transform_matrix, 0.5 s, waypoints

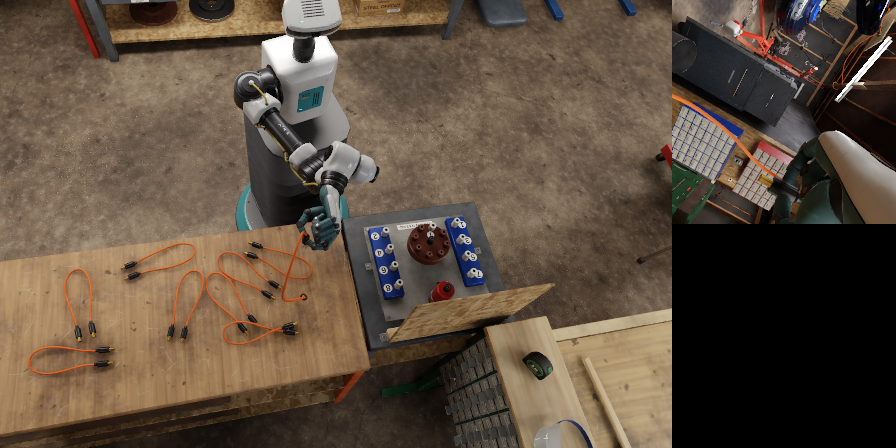R 622 -278 1338, 20 -96 -18, 98 21 0, 2, tips 18 35 105, 18 59 108, 6 45 63, -10 43 56, -22 42 51. Base. Camera 1046 -512 2387, -37 28 -89, 43 90 10
matrix: -0.038 0.978 0.204 0.622 0.173 0.207 -0.963 -0.278 -0.984 -0.001 -0.177 1.338; gripper: 0.002; thumb: 0.018 0.035 0.105; index: 0.018 0.059 0.108; middle: 0.006 0.045 0.063; ring: -0.010 0.043 0.056; little: -0.022 0.042 0.051
base: 0.000 0.000 0.000

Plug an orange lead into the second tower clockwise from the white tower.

matrix: -0.128 0.724 0.678 0.628 0.140 0.690 -0.710 -0.288 -0.982 0.004 -0.190 1.365; gripper: 0.000; thumb: 0.022 0.061 0.088; index: 0.027 0.028 0.077; middle: 0.006 0.045 0.062
